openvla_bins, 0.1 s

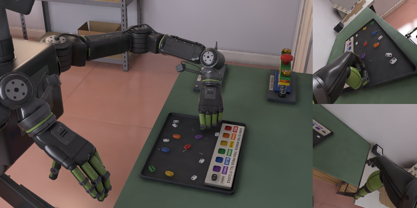R -154 154 861, 0 86 51, 94 17 -28, 96, tips 15 -12 123, 21 106 124, 4 106 125, -13 107 122, -28 104 102. L 154 76 1394, 0 87 49, 12 -49 86, 0, tips 18 -38 106, 19 -57 108, 6 -44 74, -10 -40 66, -22 -39 60. Base. Camera 789, 0 -86 -52

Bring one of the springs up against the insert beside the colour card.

128 128 128 128 128 128 255 128 128 128 128 128 128 128 128 128 128 128 128 128 128 128 128 129 128 128 128 128 0 128 128 128 128 128 128 128 128 128 128 128 128 128 128 128 128 128 128
